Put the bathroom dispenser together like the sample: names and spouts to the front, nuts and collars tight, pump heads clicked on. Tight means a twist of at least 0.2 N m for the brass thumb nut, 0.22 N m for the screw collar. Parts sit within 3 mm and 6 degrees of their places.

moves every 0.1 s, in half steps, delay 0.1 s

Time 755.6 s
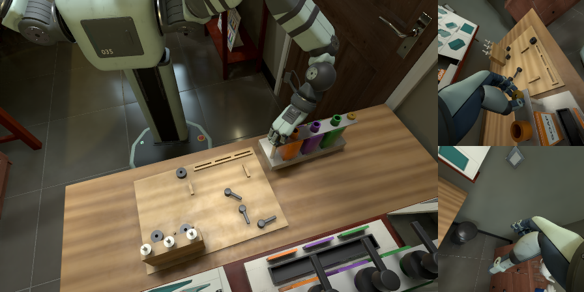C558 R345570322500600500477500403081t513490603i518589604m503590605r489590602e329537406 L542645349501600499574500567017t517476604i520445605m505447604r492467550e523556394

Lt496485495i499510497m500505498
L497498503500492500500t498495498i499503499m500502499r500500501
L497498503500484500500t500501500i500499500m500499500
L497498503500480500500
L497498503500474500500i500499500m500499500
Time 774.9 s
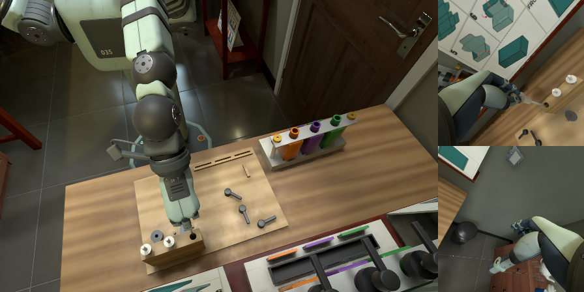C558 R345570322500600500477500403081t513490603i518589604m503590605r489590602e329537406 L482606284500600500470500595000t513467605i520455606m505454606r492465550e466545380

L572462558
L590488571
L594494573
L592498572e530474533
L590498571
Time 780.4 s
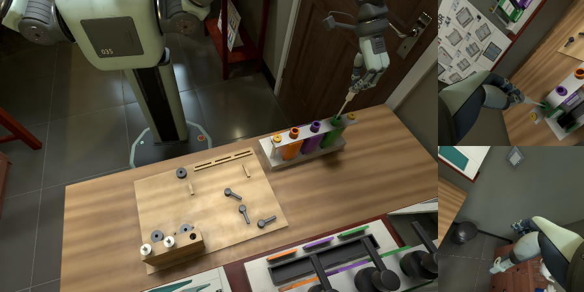C558 R345570323500600500477500403081t513490603i518589604m503590605r489590602e329537406 L587611365500600499470501595000t513467605i520455606m505454606r492465550e522544411

L500566506496500500500
L500570506
L500564506
L500552504498500499500
L499540504
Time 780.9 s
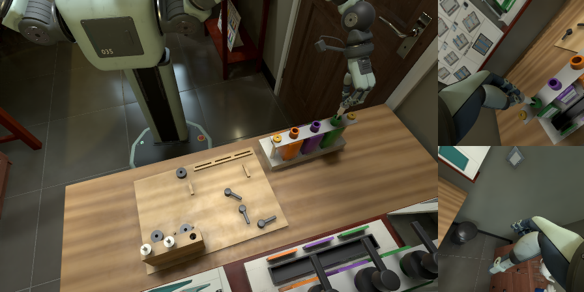C558 R345570323500600500477500403081t513490603i518589604m503590605r489590602e329537406 L587628366500600497470503595000t513467605i520455606m505454606r492465550e527550409

L497532501
L497530501
L497528503
L497524503t500495498
L497516501t500498499i500500499m500501499r500500501
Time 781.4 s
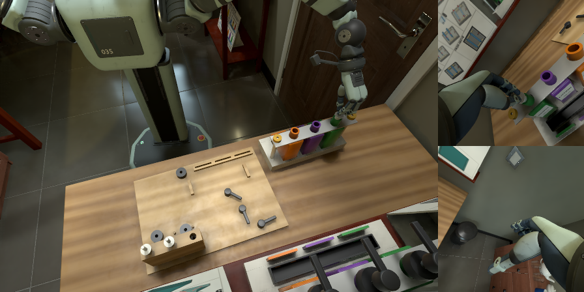C558 R345570322500600500477500403081t513490603i518589604m503590605r489590602e329537406 L587637366500600497470503595000t513467605i520455606m505454606r492465550e529553407

L499508502t500504500i500495500m500496500r500501504
L499502502t500508500i501492500m500492500r500501505
Lt500508500i500492500m500492500r500501504
hold
Lm500498500
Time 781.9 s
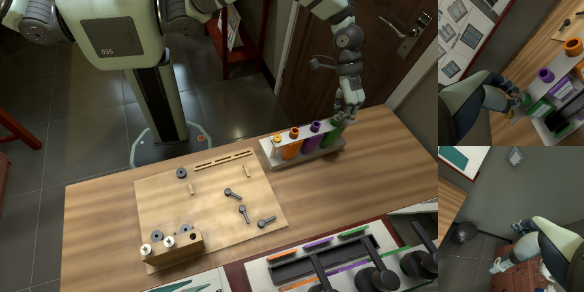C558 R345570323500600500477500403081t513490603i518589604m503590605r489590602e329537406 L588639366500600497470503595013t513473605i521448605m505448605r492466555e530554407

hold
hold
L489482496
L475468486t500501500i500499500m500499500
L452466469t500503500i500497500m500497500
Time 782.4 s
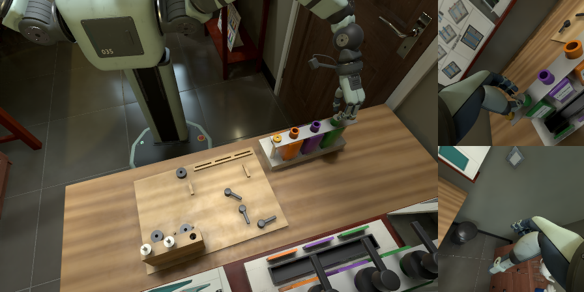C558 R345570323500600500477500403081t513490603i518589604m503590605r489590602e329537406 L586637365500600497470503595017t513476604i520445605m505446605r492466555e529554407

L431476452
L413486441
L407494436502500501500
L406496434
L407496434
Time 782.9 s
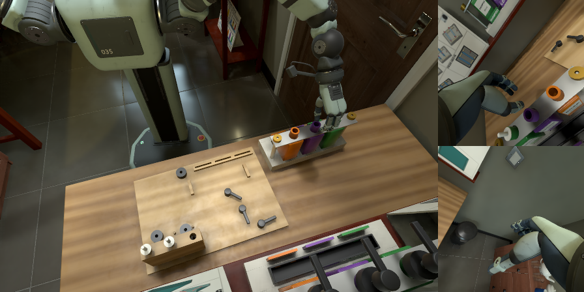C558 R345570322500600500477500403081t513490603i518589604m503590605r489590602e329537406 L567633351500600497470503595023t513479604i520443605m505443605r492466555e515545398

L407496436
L405496436
L406496434
L406496434
L407498434502500501500e421506465
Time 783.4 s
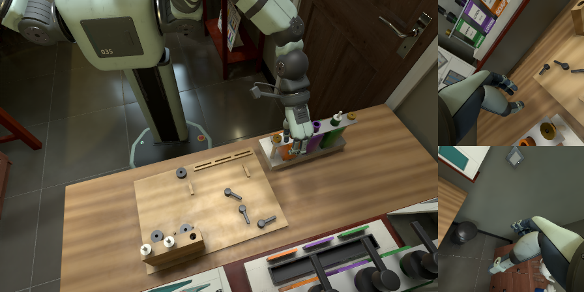C558 R345570322500600500477500403081t513490603i518589604m503590605r489590602e329537406 L540632331500600497470502595023t513479604i520443605m505443605r492466555e492541387

L407498434
L407496434501500498500
L407496434
L407496434500500500500
L407496434
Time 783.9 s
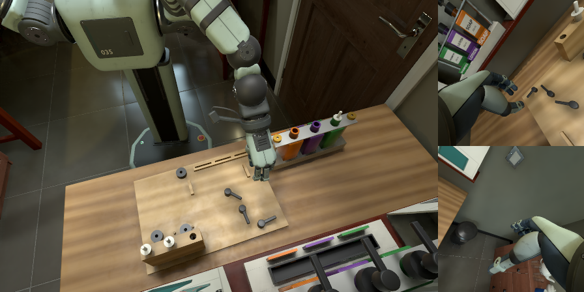C558 R345570322500600500477500403081t513490603i518589604m503590605r489590602e329537406 L516632313500600499470501595023t513479604i520443605m505443605r492466555e473543381

L407498434e454516487
L407498434500500500500e466514489
L409496435e481514488
L409496435e489518485
L409498435500500500500e488524480
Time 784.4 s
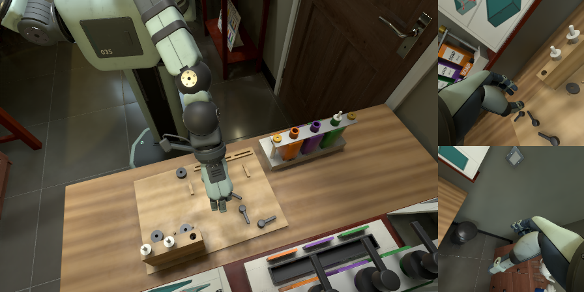C558 R345570322500600500477500403081t513490603i518589604m503590605r489590602e329537406 L494631297500600499470501595023t513479604i520443605m505443605r492466555e465546379

L409498435e486532475
L414498439e485538473
L424500447500500500500e483542472
L444504461
L461508474
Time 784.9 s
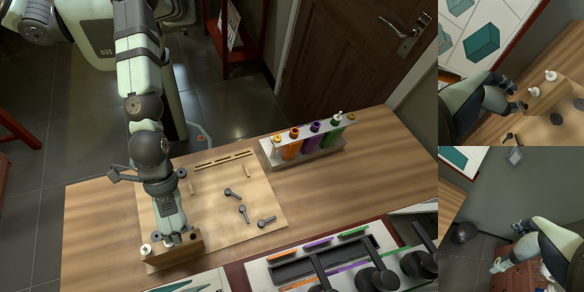C558 R345570322500600500477500403081t513490603i518589604m503590605r489590602e329537406 L471631281500600500470500595023t513479604i520443605m505443605r492466555e461554373

L481508488
L495506496
L502502501
hold
L501500503
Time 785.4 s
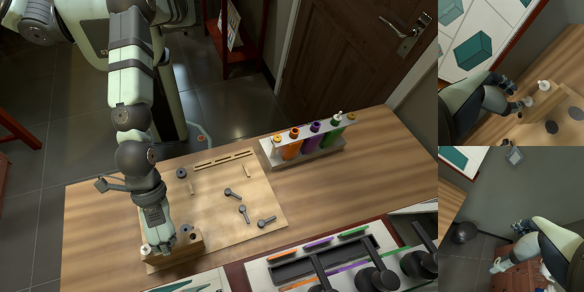C558 R345570323500600500477500403081t513490603i518589604m503590605r489590602e329537406 L467633279500600500470500595023t513479604i520443605m505443605r492466555e459558371

hold
L501502503t500497500i500502500m500502500
L503514503i500501500
L504526506500502500500t500493499i499503500m500503499r500500499
L504534506t500498500i500503500m500503500r500500501
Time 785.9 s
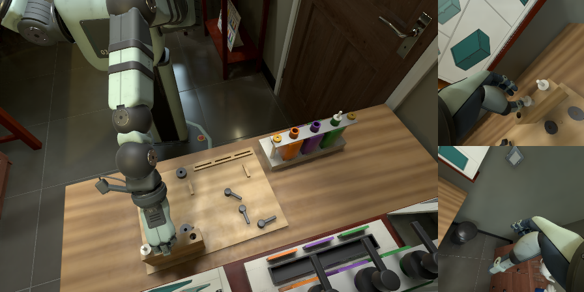C558 R345570322500600500477500403081t513490603i518589604m503590605r489590602e329537406 L467636279500600500470500595018t513475604i520444605m505445605r492466555e459559370

L503532503t500496500i500505500m500505500e514518486
L503524503i500505500r500500501
L504512501t500496500i500505500m500505500
L501506503t500496500i500505500m500504500
Lt500497499i500502499m500502499r500500499
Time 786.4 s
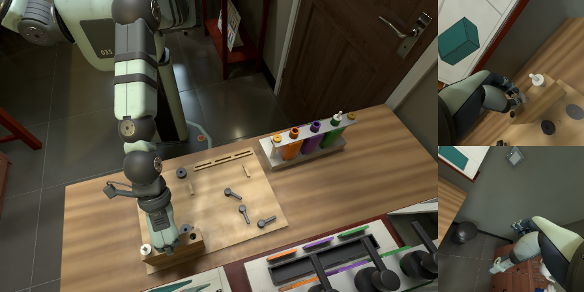C558 R345570322500600500477500403081t513490603i518589604m503590605r489590602e329537406 L468642279501600500471500596006t513470604i520451606m505451605r492466556e461562368

Lt499500500i500502500m500501500
Lt499497500i500502500m500503500
Li500504500m500505500
Lt500496500i500505500m500501500
Lt500497499i500501500m500502499
